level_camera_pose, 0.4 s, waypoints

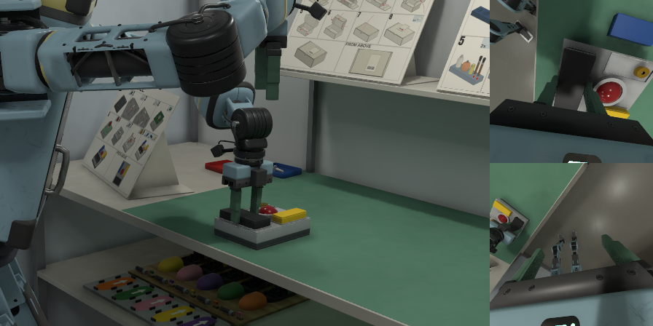R 41 191 1355, 0 100 0, 14 0 -99, 110. L 11 523 1681, -5 100 -1, 73 4 68, 47. Base. Camera 1362, 0 23 97, 100 -2 0
R510548589500600500514500401110 L503631670495600499573504568047 B500500500

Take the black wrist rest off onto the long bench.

R510547589500600500514500401110 L504622669501600501573499568035
